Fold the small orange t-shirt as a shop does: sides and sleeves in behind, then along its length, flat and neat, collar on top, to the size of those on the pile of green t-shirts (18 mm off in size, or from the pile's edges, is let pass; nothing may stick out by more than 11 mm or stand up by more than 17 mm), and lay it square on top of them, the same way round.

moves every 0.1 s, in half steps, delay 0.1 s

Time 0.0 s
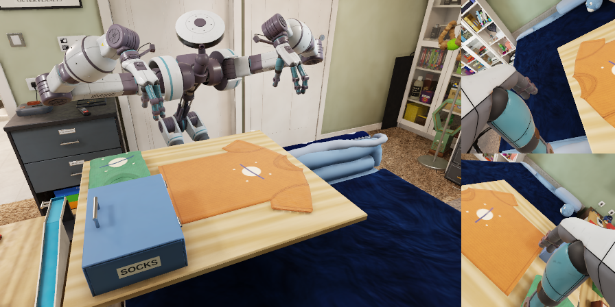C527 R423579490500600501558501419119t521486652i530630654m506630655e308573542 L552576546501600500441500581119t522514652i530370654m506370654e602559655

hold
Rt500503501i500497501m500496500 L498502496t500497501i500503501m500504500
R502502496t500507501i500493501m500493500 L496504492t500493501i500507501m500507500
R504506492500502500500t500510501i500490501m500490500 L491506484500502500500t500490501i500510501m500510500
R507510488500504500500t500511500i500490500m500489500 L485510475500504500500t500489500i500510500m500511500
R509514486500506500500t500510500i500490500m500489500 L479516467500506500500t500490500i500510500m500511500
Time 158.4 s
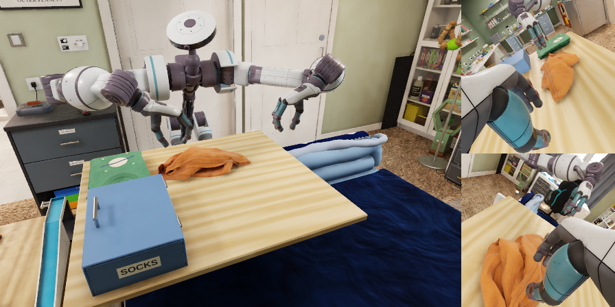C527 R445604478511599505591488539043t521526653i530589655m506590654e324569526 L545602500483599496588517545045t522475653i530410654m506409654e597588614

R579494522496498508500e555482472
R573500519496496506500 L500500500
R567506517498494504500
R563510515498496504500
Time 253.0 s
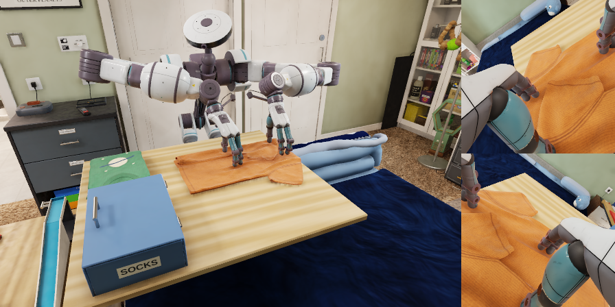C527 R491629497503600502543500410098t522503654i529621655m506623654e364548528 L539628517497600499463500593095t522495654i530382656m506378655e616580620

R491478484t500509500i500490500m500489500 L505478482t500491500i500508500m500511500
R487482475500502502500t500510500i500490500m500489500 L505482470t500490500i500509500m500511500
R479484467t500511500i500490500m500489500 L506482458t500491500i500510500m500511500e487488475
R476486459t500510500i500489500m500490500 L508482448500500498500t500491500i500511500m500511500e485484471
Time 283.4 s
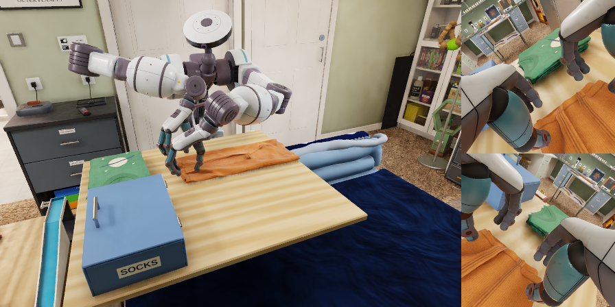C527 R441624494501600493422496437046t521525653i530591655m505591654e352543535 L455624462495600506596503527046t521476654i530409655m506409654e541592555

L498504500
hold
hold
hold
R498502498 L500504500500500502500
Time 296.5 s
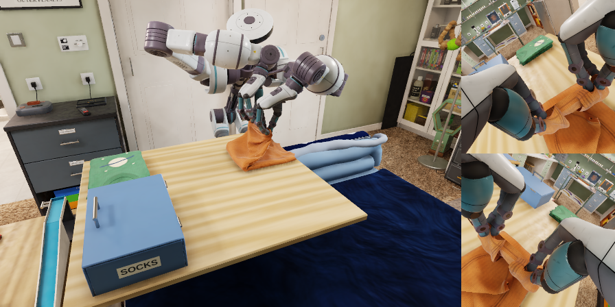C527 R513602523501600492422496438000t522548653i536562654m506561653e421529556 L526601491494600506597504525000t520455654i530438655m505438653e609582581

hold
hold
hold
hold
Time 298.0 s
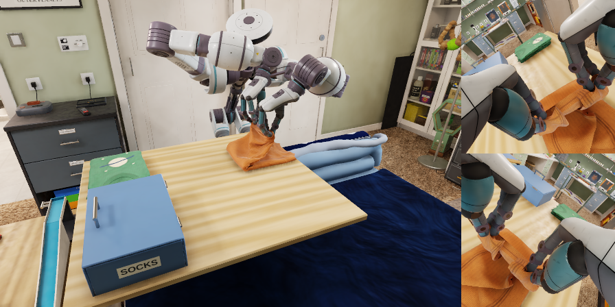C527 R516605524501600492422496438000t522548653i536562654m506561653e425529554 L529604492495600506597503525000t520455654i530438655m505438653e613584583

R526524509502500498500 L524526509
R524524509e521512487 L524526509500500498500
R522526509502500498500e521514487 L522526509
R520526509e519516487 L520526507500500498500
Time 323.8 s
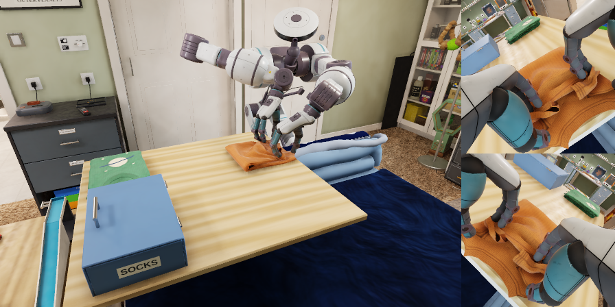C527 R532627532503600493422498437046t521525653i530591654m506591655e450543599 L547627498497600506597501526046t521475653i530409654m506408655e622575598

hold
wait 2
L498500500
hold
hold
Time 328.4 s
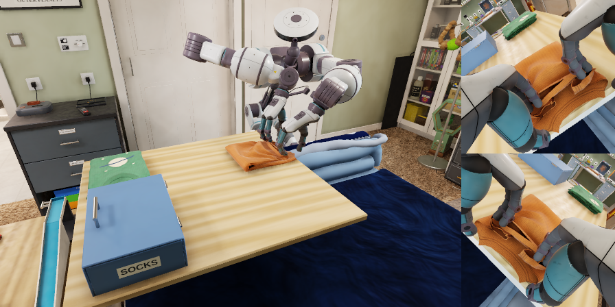C527 R539628535505600497422502437046t521525653i530591654m506591655e455542595 L553627501501600505597498526046t521475653i530409654m506408655e634575598

R516500505502500498500 L514502509
R516500505 L518502509500500498500
R518500507 L518502507
R520502507 L518500507
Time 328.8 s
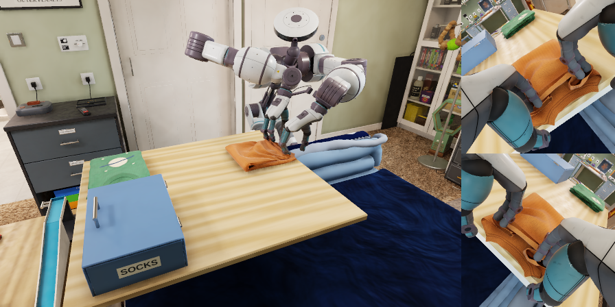C527 R542628536506600498422503437046t521525653i530591654m506591655e457541594 L557627503503600504596496526046t521475653i530409654m506408655e640574598

R518500507 L520500507
R518500507 L518500509
R514500507 L514500507
R510500504 L510500504
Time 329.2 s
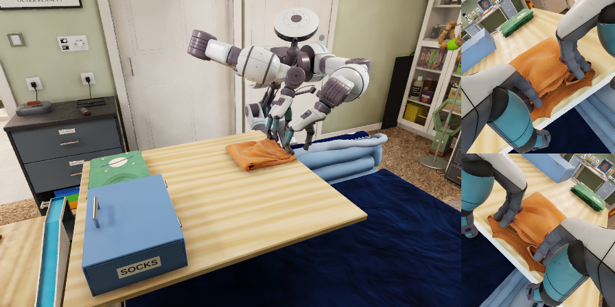C527 R546628537506600498422503437046t521525653i530591654m506591655e460540592 L561628504503600504597496526046t521475653i530409654m506408655e645574599

R506500502
hold
hold
hold
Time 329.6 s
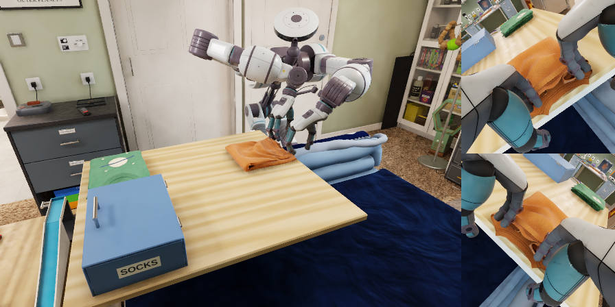C527 R548628538506600498422503437046t521525653i530591654m506591655e462539591 L562628505503600505597496526046t521475653i530409654m506408655e646574599

R498494500500498500500 L502498500
R498486498500496502500
R496476494500494504500 L502496498498500502500
R492470490498490506500 L502496498498500504500
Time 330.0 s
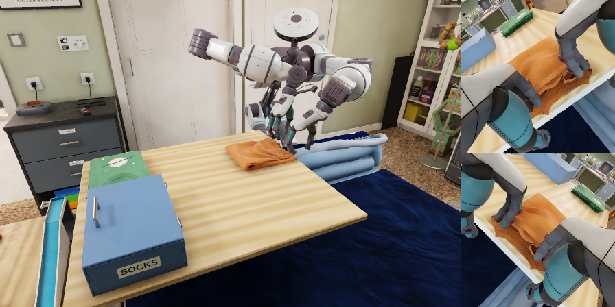C527 R547626538505600498424503436046t521525653i530591654m506591655e461538592 L562627505503600505597496526046t521475653i530409654m506408655e647574599

R485472481498484506500 L504494498
R473478469500480504500 L504494498500500504500
R456484452502476502500 L504492496498500504500
R443488439502474502500e445530530 L506494496498500506500
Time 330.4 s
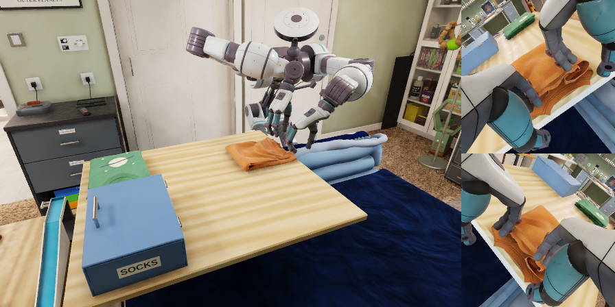C527 R543621532502600498432500427046t521525653i530591654m506591655e458537595 L563626504500600503597499526046t521475653i530409654m506408655e648574600

R433490433500474502500e443538531 L506492496500500506500
R427492431500474502500e444536534 L508494494500500506500
R427494435500474502500e446538534 L506494494498498506500
R431498443500476502500 L506492496498498506500
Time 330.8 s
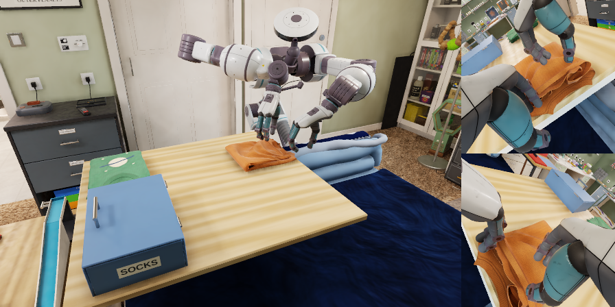C527 R529619518500600501447501415046t521525653i530591654m506591655e447544601 L564625503496600502596504526046t521475653i530409654m506408655e650575600

R432502449498478500500 L506492496500500506500
R432506453498480500500 L508494494500500506500
R432508457498480500500 L508496494498500504500
R436510461498480500500 L508496494498500504500
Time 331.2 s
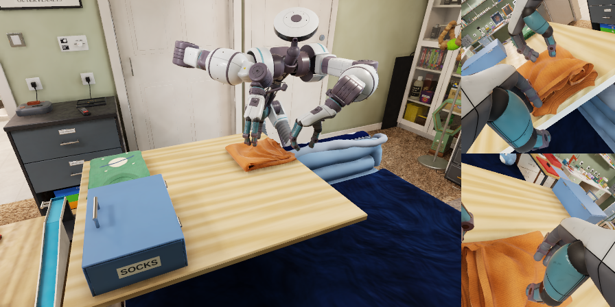C527 R515619508500600501462501408046t521525653i530591654m506591655e438551608 L565623502491600501596508527046t521475653i530409654m506408655e653576600

R445510468498480500500 L506496494498500506500
R457512476498482500500 L506498494500498506500
R471518485498488500500 L508500492500498504500
R482522491500494500500 L508498492500500504500
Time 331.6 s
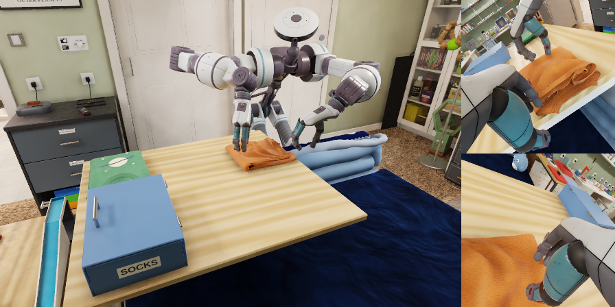C527 R504622502500600500475500403046t521525653i530591654m506591655e432557613 L566622501488599500596512527046t521475653i530409654m506408655e654578601

R490524496 L506498494498500506500
R494522498500498500500 L506498494e508500502
R504514502 L508498492498500504500e504498500
R514506507 L508496492500500504500
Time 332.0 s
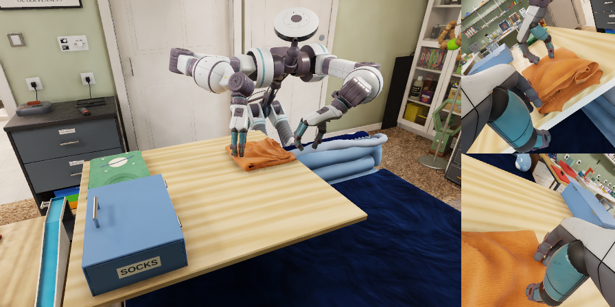C527 R502626501500600501477500403046t521525653i530591654m506591655e431560613 L568622499485599499595515527046t521475653i530409654m506408655e656579601

R526502509 L508498492500498506500
R533502514 L508498490498498506500
R535502514 L508500490
R535500514 L506500490498500504500
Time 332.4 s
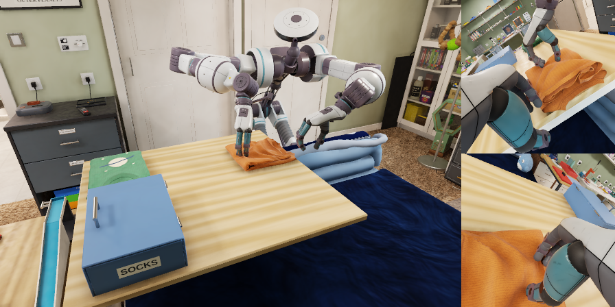C527 R508627503500600500477500403046t521525653i530591654m506591655e432558612 L569621498481598498594519528046t521475653i530409654m506408655e656580601

R532500511 L506500492500500504500
R532500511 L506500492500500504500
R531502513e508496490 L506500492498500504500
R531500513e508496490 L506500492498498504500
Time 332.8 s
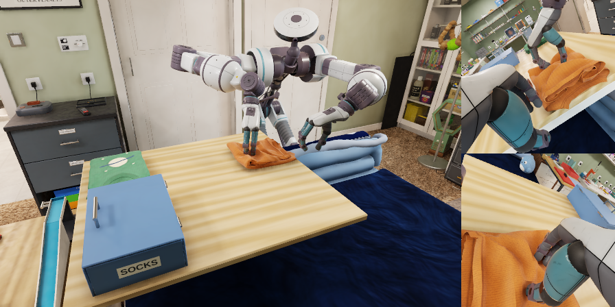C527 R514627506500600500477500403046t521525653i530591654m506591655e435556610 L571621496478598497594521527046t521475653i530409654m506408655e656581601

R530500511 L506500492500498504500
R532498511 L504500494
R531500513 L502500496
R529500513 L502500498498500502500
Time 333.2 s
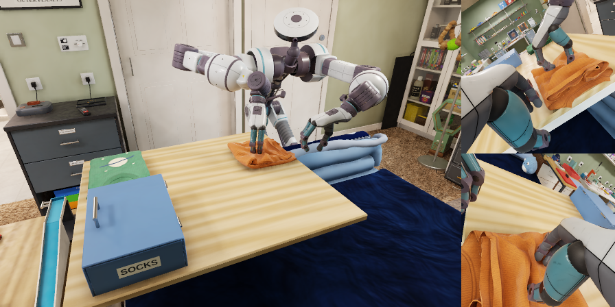C527 R521627508500600500477500403046t521525653i530591654m506591655e437554607 L572621494476597497593524528046t521475653i530409654m506408655e656583601

R530500511
R530502511 L502500500500500500500
R530502511
R528502511
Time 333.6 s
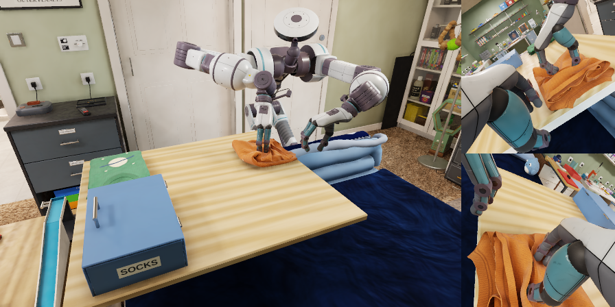C527 R527627511500600500477500403046t521525653i530591654m506591655e440552605 L572621494476597496593524528046t521475653i530409654m506408655e656583601

R528500511
R528502511
R530502511
R528502511
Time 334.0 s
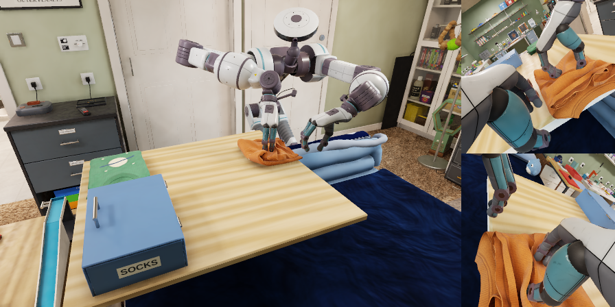C527 R533628513500600500477500403046t521525653i530591654m506591655e443550603 L572621494476597496593524528046t521475653i530409654m506408655e656583601

R528502511
R526502509e513496489
R528502509e513496489
R528502511e513496489
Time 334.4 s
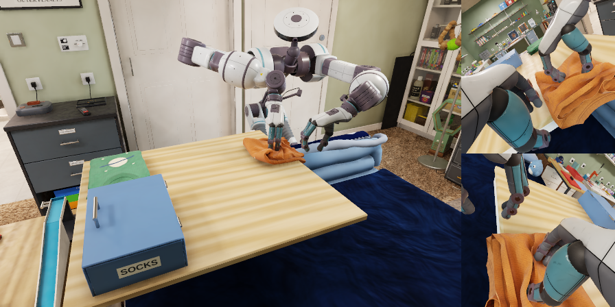C527 R539628515500600500477500403046t521525653i530591654m506591655e447548600 L572621494476597496593524528046t521475653i530409654m506408655e656583601

R528502511
R528500511
R528502511
R526500511
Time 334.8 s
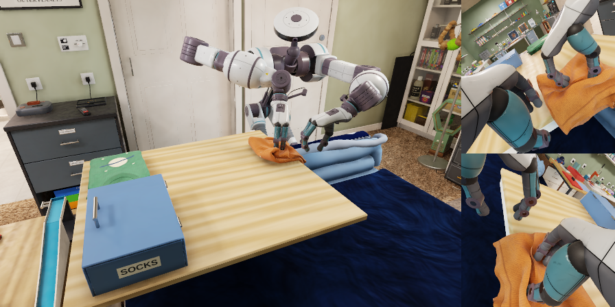C527 R544628518500600500477500403046t521525653i530591654m506591655e450546597 L572621494476597496593524528046t521475653i530409654m506408655e656583601

R522500509
R518500507
R514494509500502498500
R510488510500506498500
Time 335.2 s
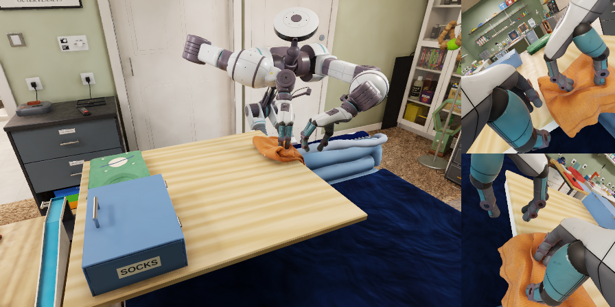C527 R549628520500600500477500403046t521525653i530591654m506591655e453544595 L572621494476597496593524528046t521475653i530409654m506408655e656583601

R503482512500506500500
R501480512500506500500
R500484510
R500490506
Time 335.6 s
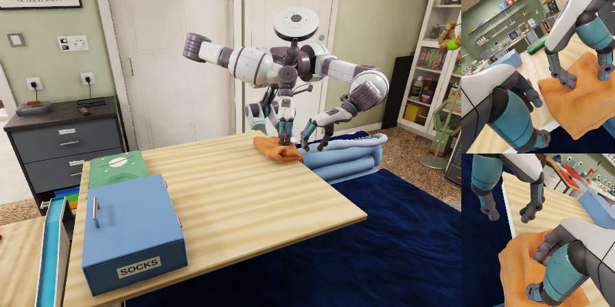C527 R550624522501600500473500404046t521525653i530591654m506591655e454543596 L572621494476597496593524528046t521475653i530409654m506408655e656583601

R500496502
R500498500
hold
hold
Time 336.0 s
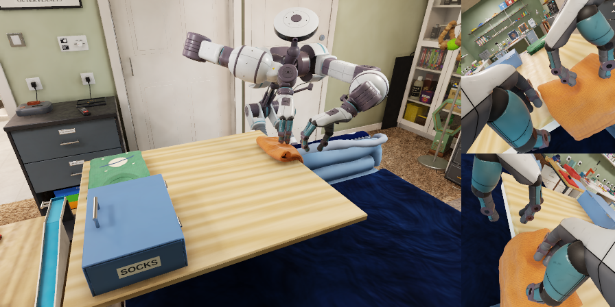C527 R550624523500600500473500404046t521525653i530591654m506591655e454542596 L572621494476597496593524528046t521475653i530409654m506408655e656583601

hold
hold
hold
hold
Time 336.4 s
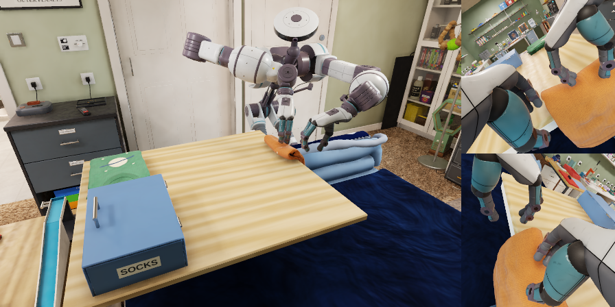C527 R550624523500600500473500404046t521525653i530591654m506591655e454542596 L572621494476597496593524528046t521475653i530409654m506408655e656583601

hold
hold
hold
hold
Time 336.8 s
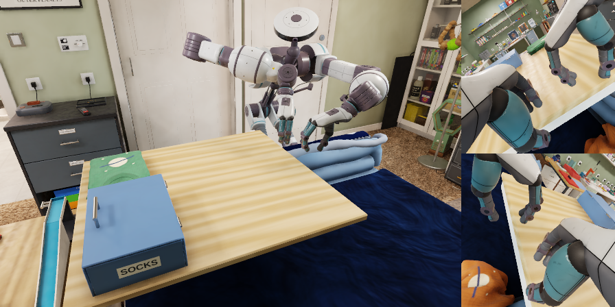C527 R550624523500600500473500404046t521525653i530591654m506591655e454542596 L572621494476597496593524528046t521475653i530409654m506408655e656583601

hold
hold
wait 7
R496500498500496500500t500499500i500501500
R492498494500490500500t500496500i500505500m500504500
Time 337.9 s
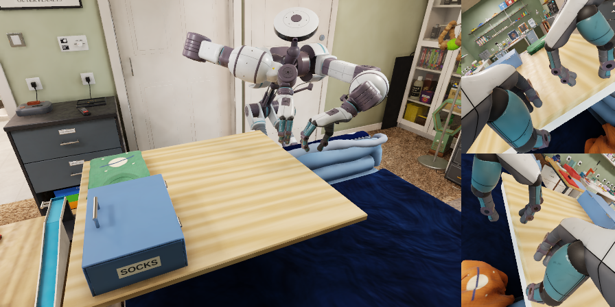C527 R550624523500600500473500404046t521525653i530591654m506591655e454542596 L572621494476597496593524528046t521475653i530409654m506408655e656583601

R486498491500484502500t500492500i500508500m500508500
R484498489500480500500t500490500i500510500m500510500
R485498487500478500500t500489500i500510500m500511500
R485498487500478500500t500489500i500511500m500511500
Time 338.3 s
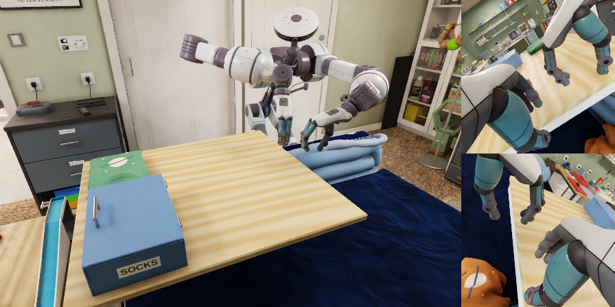C527 R547623521500600500485500401064t521516653i530600655m506601655e450544599 L572621494476597496593524528046t521475653i530409654m506408655e656583601

R486500489500478500500t500488500i500511500m500511500
R486500489500478500500
R486500489500476500500
R486502489500476500500
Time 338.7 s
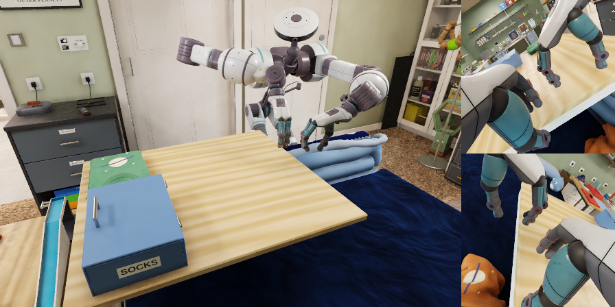C527 R544623518499600500502500400088t521504653i530612655m506613655e445547602 L572621494476597496593524528046t521475653i530409654m506408655e656583601

R488506491500476500500
R490508492500474498500
R490510492500474498500
R490512492500474500500e482528509
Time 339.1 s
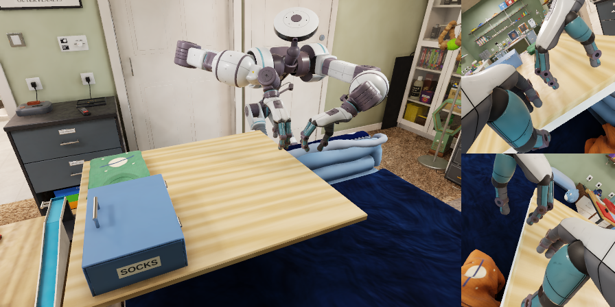C527 R542624516500600501520501402090t521503653i530613655m506613655e441551605 L572621494476597496593524528046t521475653i530409654m506408655e656583601

R492516494498478500500e486524507
R494520498500484500500
R496518498500490500500
R498518500500494500500
